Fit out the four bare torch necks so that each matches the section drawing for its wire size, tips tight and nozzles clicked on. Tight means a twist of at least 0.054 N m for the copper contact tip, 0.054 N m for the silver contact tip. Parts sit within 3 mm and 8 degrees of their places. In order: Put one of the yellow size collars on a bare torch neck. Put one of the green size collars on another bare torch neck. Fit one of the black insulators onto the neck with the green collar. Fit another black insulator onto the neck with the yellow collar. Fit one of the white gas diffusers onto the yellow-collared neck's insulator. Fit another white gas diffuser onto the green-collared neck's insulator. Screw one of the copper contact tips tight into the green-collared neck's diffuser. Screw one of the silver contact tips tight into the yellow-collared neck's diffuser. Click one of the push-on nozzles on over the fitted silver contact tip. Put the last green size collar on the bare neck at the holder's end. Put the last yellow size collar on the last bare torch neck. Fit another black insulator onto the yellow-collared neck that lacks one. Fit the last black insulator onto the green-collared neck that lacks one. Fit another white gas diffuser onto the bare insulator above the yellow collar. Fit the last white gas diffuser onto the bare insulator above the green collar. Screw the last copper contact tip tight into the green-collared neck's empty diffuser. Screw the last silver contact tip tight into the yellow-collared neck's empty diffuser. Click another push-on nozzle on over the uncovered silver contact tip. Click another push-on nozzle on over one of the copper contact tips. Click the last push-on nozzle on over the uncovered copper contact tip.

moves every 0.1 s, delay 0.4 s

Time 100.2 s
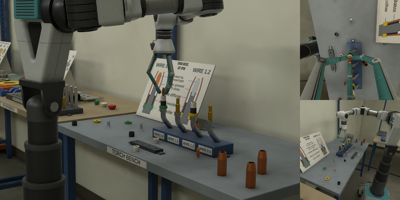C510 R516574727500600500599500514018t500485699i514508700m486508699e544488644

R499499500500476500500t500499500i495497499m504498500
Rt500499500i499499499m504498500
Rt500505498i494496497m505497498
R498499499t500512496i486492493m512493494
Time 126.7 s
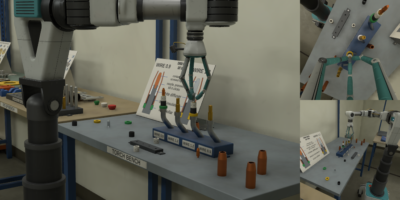C510 R542573691500600501572500569012t500487699i510506699m489506699e548495602

Rt500510496i488493494m513493494
R499499500500515500500t500516493i481489491m520489491
R498499500500539500500i481489491
R498499500500559500500
R498499500500569500500
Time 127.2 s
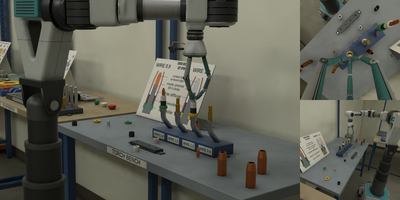C510 R542573691500600500559500581009t500488700i508505700m491505700e548496602

R499498500500571500500
R499498500500572500500i481489491m518488491
R498499500500572500500
R498499500500573500500
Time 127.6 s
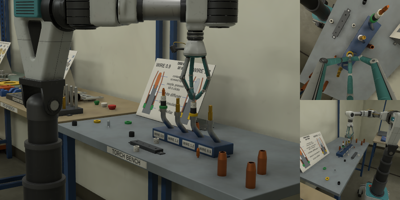C510 R542573690500600500585500553006t500491698i508504699m492505699e548496602

R498499501500572500500
R498498501500572500500
R498498501500572500500
R498499501500572500500
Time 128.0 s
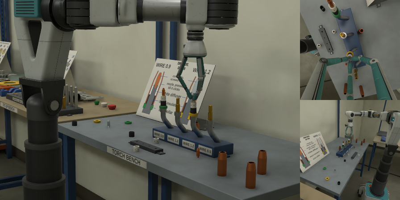C510 R542573690500600500595500469006t500490698i508504699m492505699e548497602

R498499501500572500500
R499499501500572500500
R499498501500573500500
R499498501500573500500
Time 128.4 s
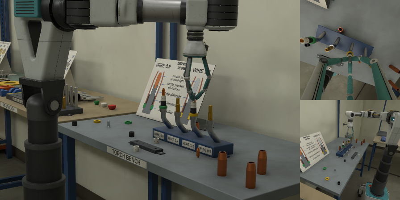C510 R542573690500600500535500406006t500491698i508505699m492505699e548498602

R499499501500572500500
R499499501500572500500
R499499500500572500500
R499499500500572500500
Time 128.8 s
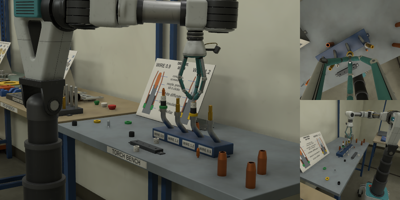C510 R542574690500600500450500414006t500491698i508505699m492505699e548500602

R499498500500572500500e501472498
R499498501500573500500
R499498500500573500500
R499499500500573500500t500513495m516488492
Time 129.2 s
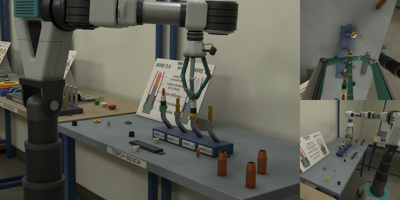C510 R542574690500600500401500485006t500491698i508505699m493505699e548501602

R499499500500557500500t500506498i490495496m508494497
R499499500500533500500t500501500i500501500m500501500
R499498500500513500500t500499500i501501500m499501500
Rt500499500i501501500m498501500
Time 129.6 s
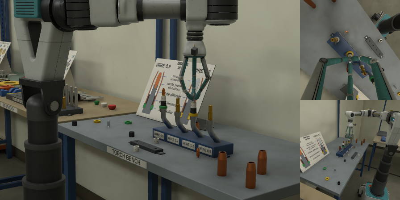C510 R542574690500600500426500567006t500490698i508504699m493505698e548494602

R498499500t500498500i501501500
Rm498501500
hold
Ri502502500m498501500
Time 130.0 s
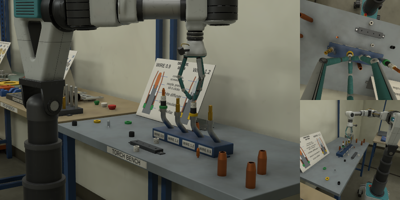C510 R542574690500600500468500595009t500489699i510505699m492506699e548494602

R498499500500485500500t500499500m498501500
R498499500500461500500t500498500m498500500
R499499500500441500500t500498501m498500501
R499499500500431499500
R499498500500428499500e500499498
